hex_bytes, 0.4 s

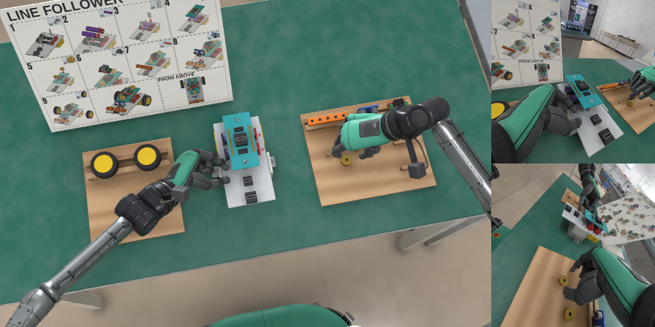R 223 1078 364, 1 100 -1, -100 1 5, 21, tips 15 22 124, 15 72 126, 6 44 74, -10 40 66, -21 39 60. L -48 1059 318, 75 66 4, 6 0 -100, 3, tips 16 -34 124, 16 -60 126, 6 -44 74, -10 -40 66, -21 -39 59. Base. Camera 1136, 0 95 30, 100 0 0

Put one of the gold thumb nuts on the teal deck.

80480C93A7FF7E0800C90800800800800800800800800800800800800800800800800800800800800800EF9800800800800800800800800800800800800800800800800800800
